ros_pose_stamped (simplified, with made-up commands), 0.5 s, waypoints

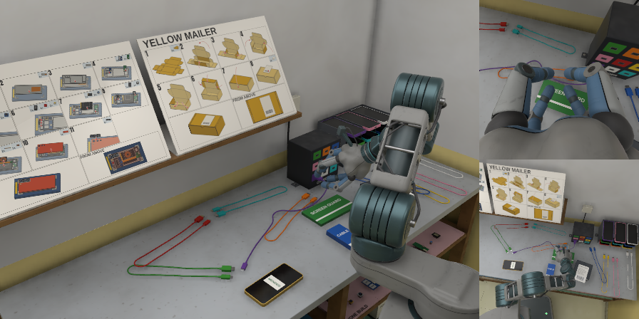R 488 -372 130, 75 -1 -66, -48 -70 -53, 32, tips 0 -26 157, 26 0 157, 0 26 157, -26 0 158. Base. Camera 37 814 854, 48 -74 -47, -85 -53 -1
pose: {position: {x: 0.4882, y: -0.3718, z: 0.1302}, orientation: {x: -0.840, y: 0.354, z: -0.380, w: 0.156}}
gripper: {position: 0.0321}
thumb: {thumb_x: 0.0000, thumb_y: -0.0255, thumb_z: 0.1575}
index: {index_x: 0.0256, index_y: 0.0000, index_z: 0.1572}
middle: {middle_x: 0.0000, middle_y: 0.0256, middle_z: 0.1573}
ring: {ring_x: -0.0259, ring_y: 0.0000, ring_z: 0.1577}
base: {forward: 0.0000, left: 0.0000, turn_left: 0.000}

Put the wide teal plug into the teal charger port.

pose: {position: {x: 0.6306, y: -0.2234, z: 0.1209}, orientation: {x: -0.899, y: 0.148, z: -0.335, w: 0.240}}
gripper: {position: 0.0328}
index: {index_x: 0.0252, index_y: 0.0000, index_z: 0.1573}
middle: {middle_x: 0.0000, middle_y: 0.0258, middle_z: 0.1574}
ring: {ring_x: -0.0258, ring_y: 0.0000, ring_z: 0.1578}
base: {forward: -0.0001, left: 0.0000, turn_left: 0.000}
